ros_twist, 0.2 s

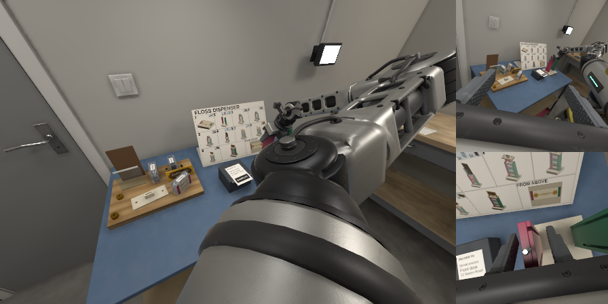R 158 -716 178, 41 -34 -84, -64 -77 0, 45. L 375 247 496, 7 -98 -16, -99 -8 7, 110. Base. Head -66 37. Camera 76 -79 558, 33 -73 -60, -91 -41 0

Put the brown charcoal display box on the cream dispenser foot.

right_twist: {linear: {x: -0.024, y: 0.019, z: 0.104}, angular: {x: 0.00, y: 0.00, z: 0.00}}
right_gripper: {position: 0.045}
left_twist: {linear: {x: 0.000, y: 0.000, z: 0.000}, angular: {x: 0.00, y: 0.00, z: 0.00}}
left_gripper: {position: 0.110}
cmd_vel: {linear: {x: 0.000, y: 0.000}, angular: {z: 0.00}}
head: {pan: 0.00, tilt: 0.00}
